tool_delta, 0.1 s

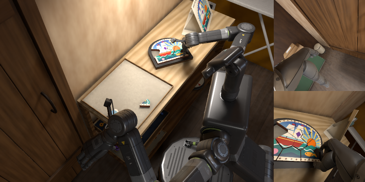R 283 1177 1133, 1 100 -1, 6 1 100, 23, tips 15 20 125, 15 74 125, 6 43 73, -10 41 65, -21 39 59. L -155 876 338, 0 100 0, 93 0 36, 96, tips 15 12 123, 21 -106 124, 4 -106 125, -13 -107 122, -28 -104 102. Base. Camera 1240, -1 82 57, 100 1 0

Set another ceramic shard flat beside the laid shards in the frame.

R502498499500500500506t500494500i500505500m500500501r500500500l500500500 L500500500500500500500 B500500500
